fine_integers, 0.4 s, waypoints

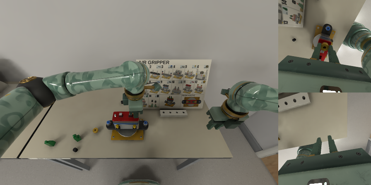R 339 -322 142, 0 0 -100, 1 -100 0, 23. L 388 14 178, 0 0 -100, -100 -8 0, 25. Base. Head 0 48. Camera 132 -1 592, 67 0 -74, 0 -100 0
33863,-32176,14180,-31413,-114,-31,2253,38761,1392,17839,-23067,21315,-10,2492,0,0,0,-6,8370

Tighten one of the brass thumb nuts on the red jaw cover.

33849,-32143,14182,-31421,-118,-29,2253,38724,1483,17907,-22882,21514,-7,3992,3,-3,-1,-6,8370
